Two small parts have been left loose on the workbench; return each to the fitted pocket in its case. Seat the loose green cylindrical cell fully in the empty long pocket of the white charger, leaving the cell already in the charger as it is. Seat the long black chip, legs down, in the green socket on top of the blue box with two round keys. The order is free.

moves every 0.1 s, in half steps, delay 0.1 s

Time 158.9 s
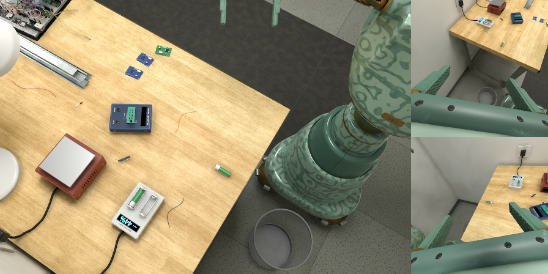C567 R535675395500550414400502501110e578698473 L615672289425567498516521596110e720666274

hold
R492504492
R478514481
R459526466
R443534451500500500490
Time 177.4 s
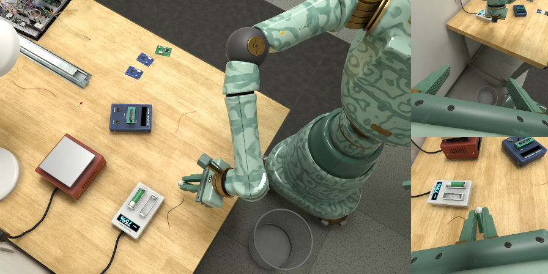C567 R496738314430571507510500599012e530665374 L615687289425567498516521596110e719680272

R440488454499424513500
R440492456497424513500
R441494458497424511500
R446498461496426509500 L501500502
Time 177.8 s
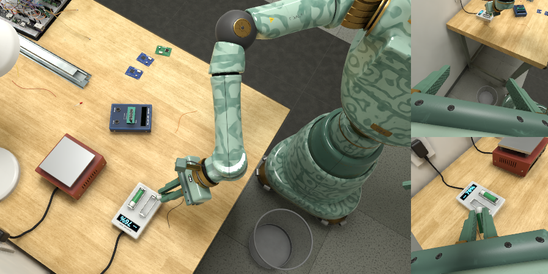C567 R484736306429565473464500593012e525666383 L615687289425567498516521596110e719680272

R449504464494428508500
R458510474494434508500
R472516489493444506500
R492518500495460504500
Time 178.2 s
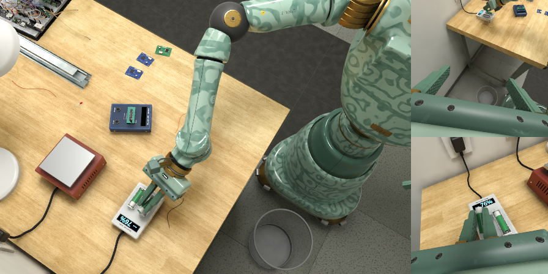C567 R473737299447560440425500566012e523671393 L615687289426567498516521596110e719680272

R505516511497476503500
R511512511498486501500
R508504506
hold
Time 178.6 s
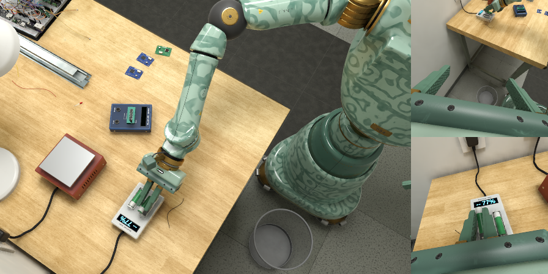C567 R474739300457557430415500553012e522674398 L615687289426567498516521596110e719680272

hold
hold
R502502501
R502506501
R502512501
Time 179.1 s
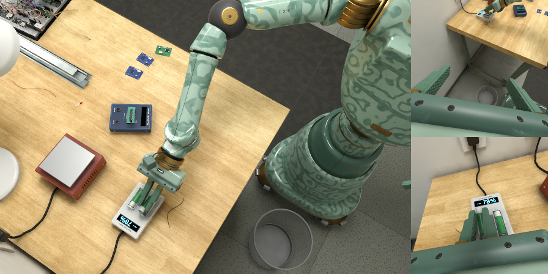C567 R474740300457557430415500552012e522674398 L615687289426567498516521596110e719680272

R504512499
R504510499
R502510501
R501508502e501516504
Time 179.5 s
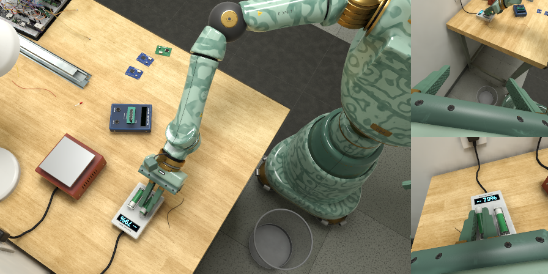C567 R474743300457557430415500552012e522677398 L615687289426567498516521596110e719680272

R501508502
R501508502
R501508502
R503506503
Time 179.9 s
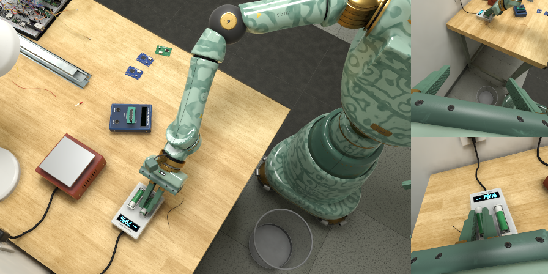C567 R474744300457557430415500552012e522679398 L615687289426567498516521596110e719680272

R504506505
R504508505
R504510507
R504510507
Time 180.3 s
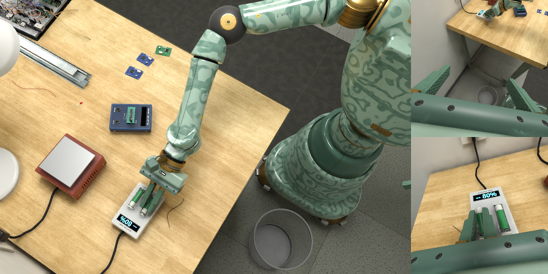C567 R475745300457557430415500552012e522680398 L615687289426567498516521596110e719680272

R504512507
R504512507
R504512507e502512506
R504514507e501510504
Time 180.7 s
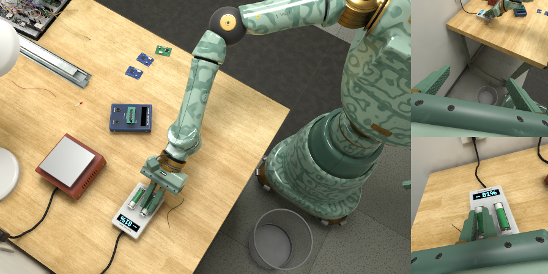C567 R475746301457556429415500552012e523681399 L615687289425567498516521596110e719680272

Re500504500
R501508504
R501504502504500499510
R501500502504500499509
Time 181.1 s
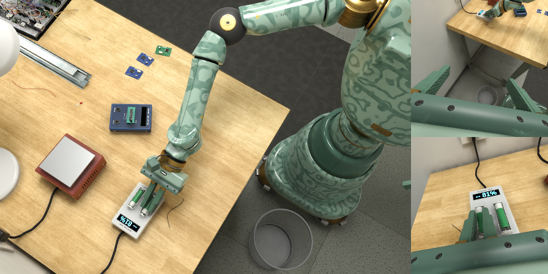C567 R475746301457556429415500552012e523682399 L615687289425567498516521596110e719681272

R499496498
R499488498
R499484498
R499484498
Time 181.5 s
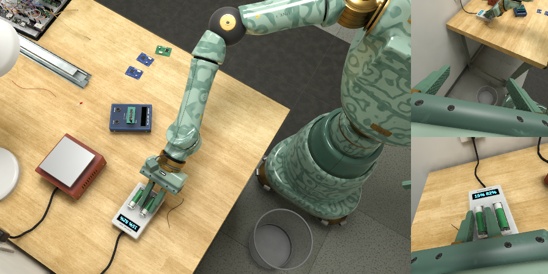C567 R475746301457557430415500552021e523681399 L615687289426567498516521596110e719680272

R500488500500502500486
hold
R501498502500500500500
R500506500
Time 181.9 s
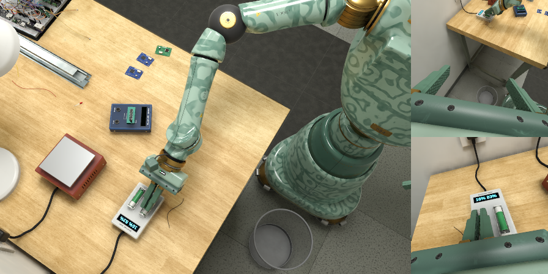C567 R475743300457557430415500553005e522680399 L615687289426567498516521596110e719680272

R500510500
R500512500
R501514502
R501514502
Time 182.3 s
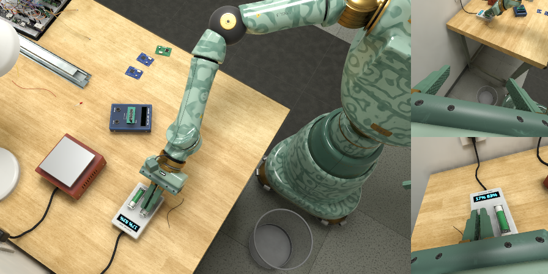C567 R475745300457557430415500553005e523681399 L615687289425567498516521596110e719680272

R501516502
hold
hold
R501504502
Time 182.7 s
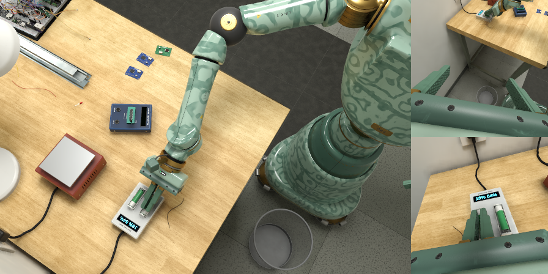C567 R475745300456556430415500553005e523682399 L615687290425567498516521596110e719680272

R501488502
R501468504
R504446507500500500535
R511428516
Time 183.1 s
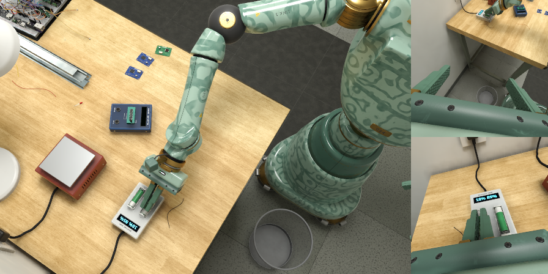C567 R474742300457557430415500553005e522679400 L615687289426567498516521596110e719680272

R515422525500500500540e491448544
R520432536502500499526
R523450539500500500524
R522466535
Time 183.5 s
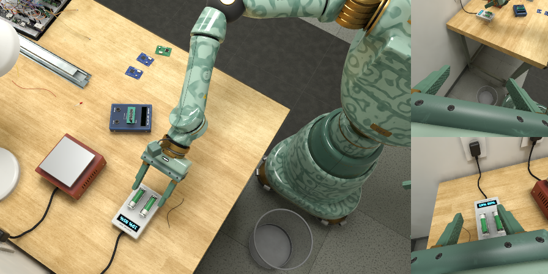C567 R478727305457557430415500553066e521670408 L615687289426567498516521596110e719681272

R516480529
R509490516
hold
hold
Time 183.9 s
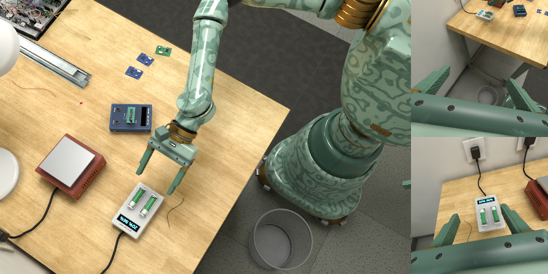C567 R481722311457557430415500553080e521668416 L615687289425567498516521596110e719681272

hold
hold
hold
hold
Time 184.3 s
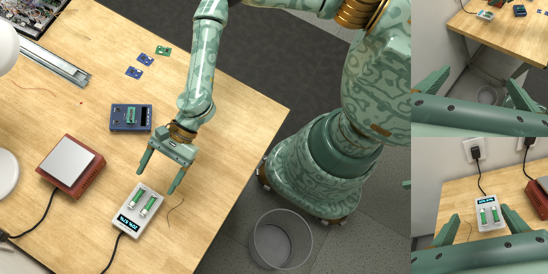C567 R481722311457557430415500553080e521668416 L615687289426567498516521596110e719681272

hold
hold
hold
hold
hold
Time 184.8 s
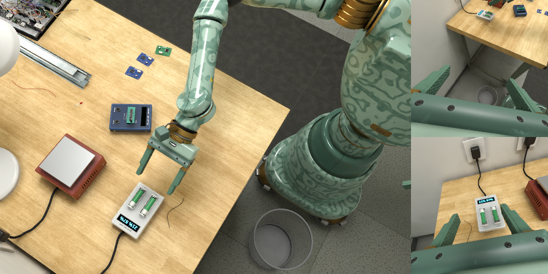C567 R481722311457557430415500553080e521668416 L615687289426567498516521596110e719681272

hold
hold
hold
hold
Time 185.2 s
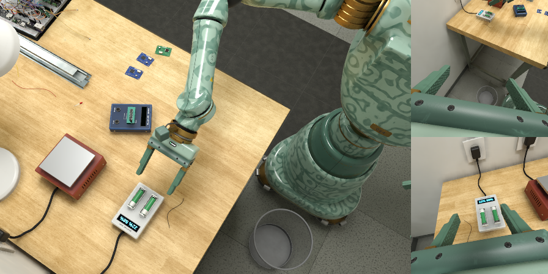C567 R481722311457557430415500553080e521668416 L615687289426567498516521596110e719681272

done
